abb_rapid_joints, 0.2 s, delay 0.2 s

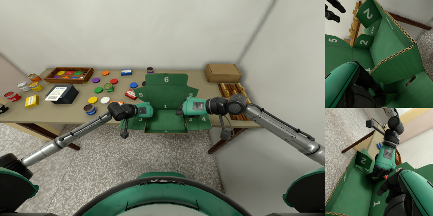R joints 15 59 -31 128 73 -46 -49, 390 -101 915, 36 16 -92, 8 98 20, 27, tips 15 17 124, 15 73 126, 6 44 74, -10 40 66, -21 40 60. L joints 25 46 -50 112 44 -40 -47, 461 86 823, 56 5 -83, -9 100 0, 0, tips 14 -39 124, 17 -50 125, 6 -45 62, -10 -43 56, -22 -42 51. Torso joints 298. Base. Head 0 49. Camera 106 0 1345, 60 0 -80, 0 -100 0
T_ROB_R: MoveAbsJ [15.4,58.7,-31.5,127.8,73.4,-46.2,-48.8], vmax, fine, tool0;
T_ROB_R: g_MoveTo 26.7;
T_ROB_R: Set_thumb [14.9,16.8,124.4];
T_ROB_R: Set_index [14.8,73.4,125.6];
T_ROB_R: Set_middle [6.4,43.6,73.9];
T_ROB_R: Set_ring [-9.6,40.1,66.1];
T_ROB_R: Set_little [-21.1,39.5,59.5];
T_ROB_L: MoveAbsJ [25.2,45.9,-49.9,111.5,43.9,-40.3,-46.9], vmax, fine, tool0;
T_ROB_L: g_MoveTo 0.0;
T_ROB_L: Set_thumb [13.5,-39.1,123.6];
T_ROB_L: Set_index [16.9,-49.8,125.1];
T_ROB_L: Set_middle [6.4,-44.8,62.5];
T_ROB_L: Set_ring [-9.9,-43.1,55.9];
T_ROB_L: Set_little [-22.3,-42.1,51.3];
Set_torso [298.0];
Set_base [0.0,0.0,0.0];
Set_head [0.0,48.9];

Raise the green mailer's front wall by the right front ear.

T_ROB_R: MoveAbsJ [-4.1,73.0,-23.5,132.5,87.0,-20.2,-69.7], vmax, fine, tool0;
T_ROB_R: g_MoveTo 20.0;
T_ROB_R: Set_thumb [15.0,22.5,124.1];
T_ROB_R: Set_index [15.3,68.4,125.9];
T_ROB_R: Set_middle [6.4,43.6,74.9];
T_ROB_R: Set_ring [-10.6,40.1,66.1];
T_ROB_R: Set_little [-21.1,38.6,59.5];
T_ROB_L: MoveAbsJ [25.4,45.5,-50.4,110.2,44.3,-40.4,-47.5], vmax, fine, tool0;
T_ROB_L: g_MoveTo 0.5;
T_ROB_L: Set_thumb [22.5,-79.9,98.2];
T_ROB_L: Set_index [26.8,-8.8,95.1];
T_ROB_L: Set_middle [6.3,-44.8,62.4];
T_ROB_L: Set_ring [-9.9,-43.2,55.5];
T_ROB_L: Set_little [-22.0,-42.1,51.4];
Set_head [-0.2,48.9];
